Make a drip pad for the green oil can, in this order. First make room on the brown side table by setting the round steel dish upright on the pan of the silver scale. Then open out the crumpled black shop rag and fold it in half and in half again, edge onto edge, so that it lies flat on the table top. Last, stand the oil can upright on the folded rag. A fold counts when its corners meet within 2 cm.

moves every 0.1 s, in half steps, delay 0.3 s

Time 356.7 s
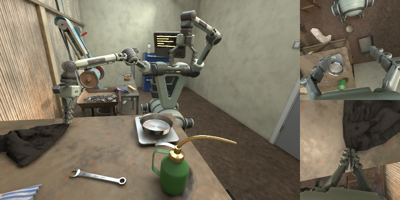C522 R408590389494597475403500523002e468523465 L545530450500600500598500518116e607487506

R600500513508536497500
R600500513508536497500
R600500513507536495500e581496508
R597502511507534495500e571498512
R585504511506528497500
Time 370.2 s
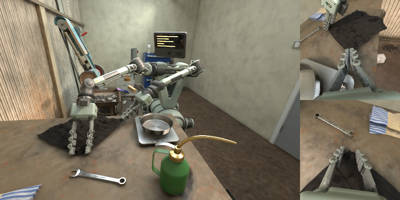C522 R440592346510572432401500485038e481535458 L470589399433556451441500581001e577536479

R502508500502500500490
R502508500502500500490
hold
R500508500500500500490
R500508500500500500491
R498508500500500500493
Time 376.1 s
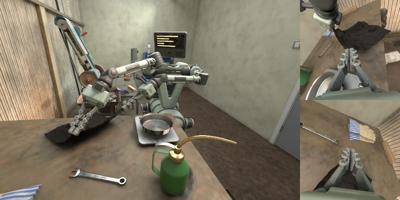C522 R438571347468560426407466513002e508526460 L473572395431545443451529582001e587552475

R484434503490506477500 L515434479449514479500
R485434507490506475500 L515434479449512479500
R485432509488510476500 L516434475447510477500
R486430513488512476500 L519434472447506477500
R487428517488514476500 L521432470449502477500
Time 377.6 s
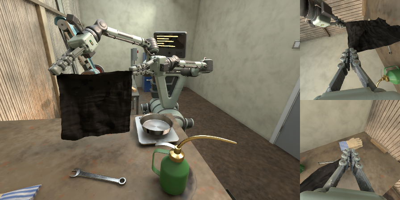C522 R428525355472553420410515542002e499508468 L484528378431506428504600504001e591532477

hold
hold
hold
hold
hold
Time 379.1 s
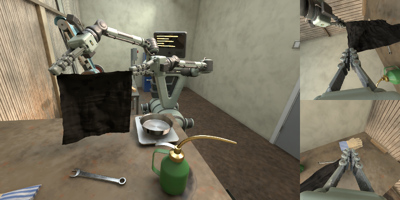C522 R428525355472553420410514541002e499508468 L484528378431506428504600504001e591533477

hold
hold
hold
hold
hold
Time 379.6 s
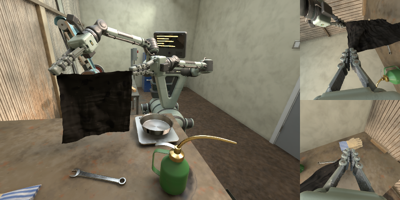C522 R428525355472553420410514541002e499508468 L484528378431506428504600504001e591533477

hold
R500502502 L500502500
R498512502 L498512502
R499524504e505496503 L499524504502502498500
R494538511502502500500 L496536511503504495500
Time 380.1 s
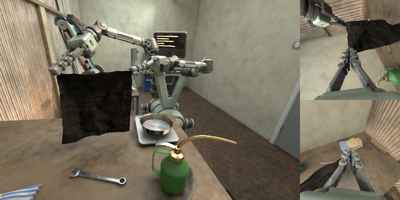C522 R428525355472553420410514541002e499508468 L484528378431506428504600504001e591533477

R490542522504500497500 L490540522503504495500
R484538537504498497500 L482538538505504495500
R479532551503498495500 L478532549505506495500
R476526559503498495500 L478526557503508495500
R474530559503498493500 L474530559505508495500
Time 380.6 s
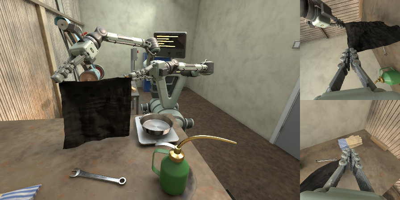C522 R427533358472554421410515542002e501507469 L483535381430509429506600506001e593536476

R472542560505498493500 L472542560508506497500e512516498
R471554564505498493500 L472554562508506497500
R471564564503498495500 L472562562507506495500
R472568562503498495500 L472566562511506496500
R470566562505500495500e474486513 L470566562514506498500
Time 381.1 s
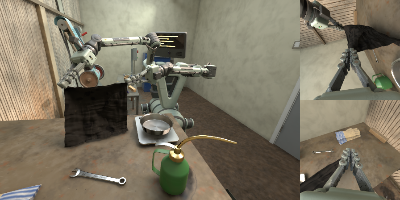C522 R420542373476558422410518540002e501499474 L476544396426515434511599511001e597541475

R471562564506500497500 L471562564514506498500
R471556566506498497500 L471554566516506497500
R469550566506500497500 L471548566516506497500
R470544568506500499500 L469544566518506499500e488512500
R470540568506500499500 L470542568518506499500e486508499
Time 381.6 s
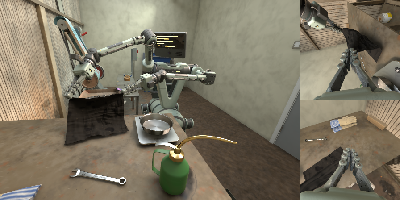C522 R412560391480561423411520540002e495495478 L469562413424524440515597520001e597551474

R470536568506500499500 L471536568518506499500
R471532564508500499500e471492509 L472530562516506499500
R480522546 L480520546512504500500
R487514529 L487514531508502499500
R494506513502500500500 L494508513504502499500
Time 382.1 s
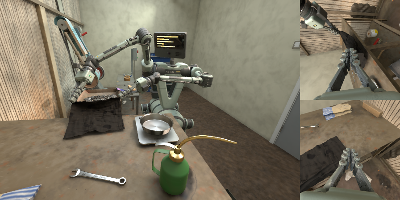C522 R404572409481565426411520540002e487494480 L461574432421534449517592535001e594556474

L498502502502502500500
hold
R500500500
L500500500
L500498500
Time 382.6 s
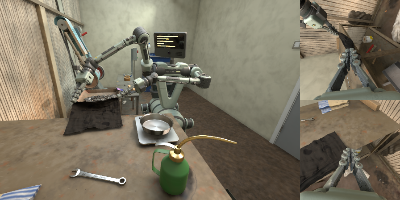C522 R401575417481567428411519541002e483492481 L457577440420537453518590541001e591557474

R499496494 L501494494505496503500
R500490488502502500500 L501490486513492506500
R502482477504502501500 L503482473524486512500
R504478467506500501500 L506474462533478516500
R505480460506500501500 L508478456538474520500
R506484456507502503500 L508482454541474523500
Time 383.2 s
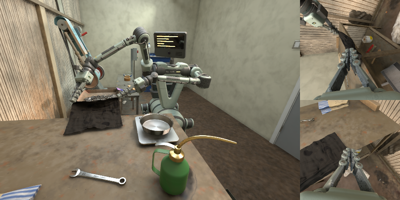C522 R401574416481567428411519541002e484493481 L458576438421538453515588545001e591557474

R508488454507502503500 L510488452539472526500
R510494452507502503500 L509494450537470526500
R512502451508502501500 L510504452535468526500
R517508448510502500500 L514510451532468529500
R519514446511502502500 L518516450530466529500e487532506
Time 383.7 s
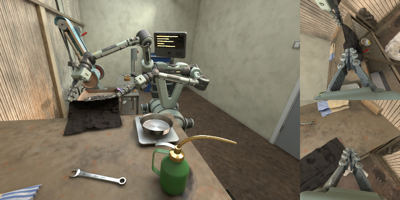C522 R402569405479571433411515543002e489497476 L460570426425541448485566573001e588562475

R522520441511502504500 L520522450530464529500e492512503
R522526439513502504500 L517526448530464529500e494496501
R522528439514502501500 L519530446529466527500e494492501
R522536443516504501500 L519536448527472524500e490494500
R519544446514504501500 L518540452524478518500e488494500
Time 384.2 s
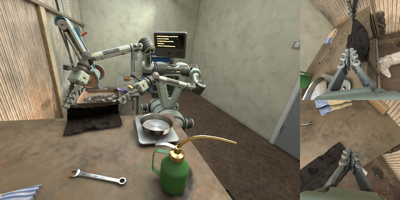C522 R407572390477577441412509546002e493508468 L464574412432539438447532579001e584569477

R516546454509502503500 L517542456518484511500e490494502
R510546466504500501500 L512542463513490506500e484498501
R508538476 L509536472508494501500
R505532485500500500500 L509530480
R505524491 L505524485502500498500
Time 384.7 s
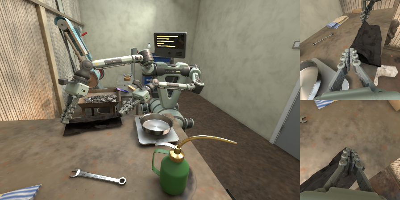C522 R412583375474584453413501550002e492524460 L468584398440542432426503567001e581567477

R503520493 L504520489
R499512496 L501512496
hold
hold
hold
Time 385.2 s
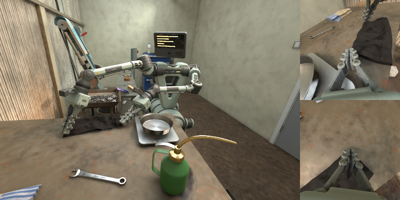C522 R414591371474585454413500549002e491530458 L470592393442545432424500565001e579569478

R501500494 L500500498
R500498488
R500498486 L500500500
R500498486
hold
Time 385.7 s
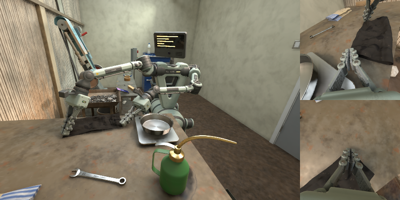C522 R414591370474585454413500549002e490531458 L470592392442545432424500565001e579569478

hold
R498500500
hold
R500500500500500500520 L500500500500500500521
hold
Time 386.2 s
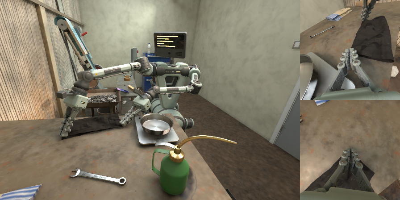C522 R414591367474585454413500549002e488533457 L470592392442545432424500565001e579569478

R500500500
hold
hold
hold
hold
hold
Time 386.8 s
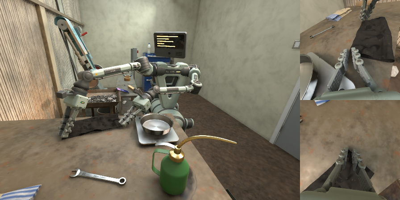C522 R414591367474585454413500549020e488533457 L470592392442545432424500565018e579569478

hold
R500484500 L505488507
R500466500500500500506 L513474514
R507448505504496499500 L520460521
R516446511508488499500 L527456528502500500500
R531456525516474499500 L542454539504500499500
R547472538524462500500 L556454551504502497500
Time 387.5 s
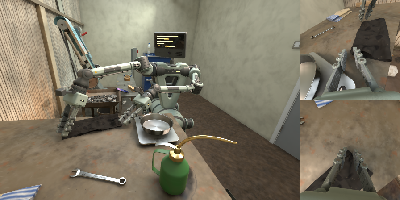C522 R414588367474585454413500549022e488531458 L472590394442545432424500565022e581568477

R557486547528456499500 L570454561505502495500
R559494548530454497500 L579456567507502495500
R557496549532454496500 L581456569507500495500e586474501
R557496549532454498500 L585458566507500495540e584466505
R560496550532452498500 L592460563507498495540e585470511
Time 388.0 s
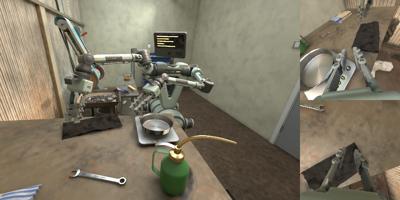C522 R423578375485592464403494524028e489523460 L485577406442548434425500566022e599564474

R562496550530454499500 L601464555507494495540
R563502548526462497500 L610470545507488495540
R567508543522470498500 L616476538507484495540
R563514535516480499500e552488509 L620480534508482497540
R560518528508488499500 L622480533508480497540
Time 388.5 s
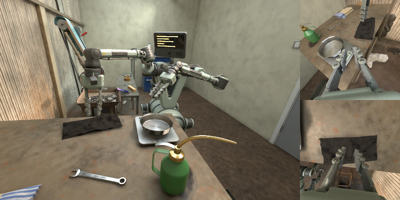C522 R439576389498599488402495479028e495519462 L510566424446554435423500564024e623558477

R557520524 L624478533507478495540
R555520523502498500500 L623480531507478495540
R548518518 L621480531508480497529e577478555
R535514514 L621480531506480497500
R518508509 L613480529506482497500
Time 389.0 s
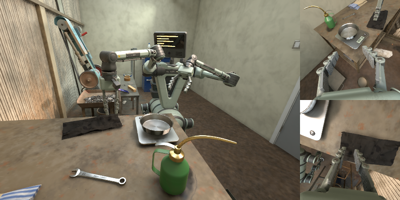C522 R456580398500600499408500462028e510516465 L543559433460559430413499550087e646554486

L600484525506484497500
L572490518506488497500
L545494510504492497500
R500500500 L521498502
hold
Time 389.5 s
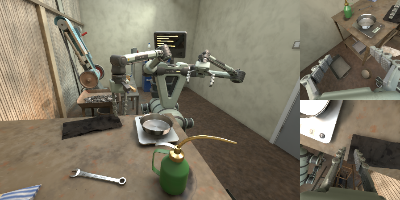C522 R464583401500600500408500462028e518515467 L574554442473563427406499534116e666551503

L500500500
hold
R498502500
R492512503498496502500 L500500500500498500500
R485524509497492507500
R483534509497492507500
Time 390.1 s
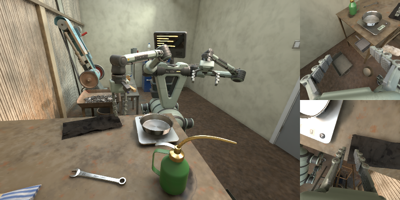C522 R464583401500600500408500462028e518515467 L580553443476564427405500531116e669550506

R485536509499494504500 L500500500
R491534506498496502500
R498528502
R500516500
hold
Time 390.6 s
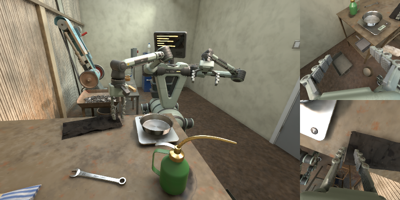C522 R461590403496600498410496457028e520517466 L580553443477564427405500530116e669550506

hold
R500508500500500502472
hold
hold
hold
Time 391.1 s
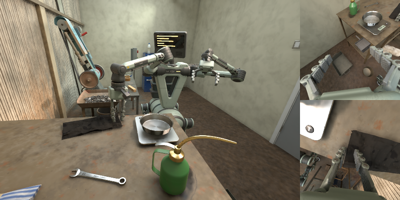C522 R461593403496600497410495456028e521518466 L580553443477564427405500530116e669550506

hold
hold
hold
hold
R500506500
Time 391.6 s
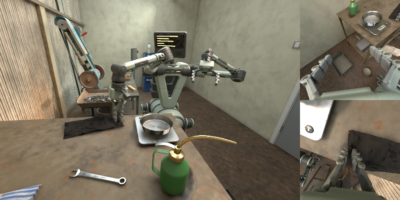C522 R460593403495600497410494456007e521519466 L580553443477564427405500530116e669550506

hold
hold
R491492495501500496500
R482476491501500494500
R471456487499500492500
R463440484495500493500
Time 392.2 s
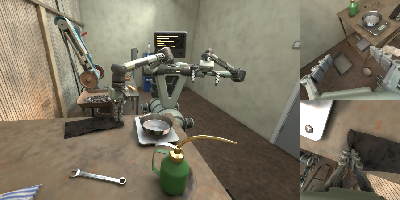C522 R461593403495600497410494456004e521519466 L580553443477564427405500530116e669550506

R454440480492500491500
R449446477490500490500
R442454474486500490500
R436462471482500493500
R432478470480500491500
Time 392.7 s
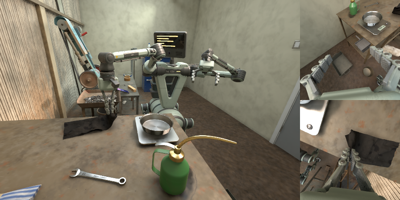C522 R451579399503600494410500456004e509514465 L580553443477564427405500530116e669550506

R429496468480500489500
R431512468478500490500
R436524471478500492500
R441530474480500491500
R447536477482500491500
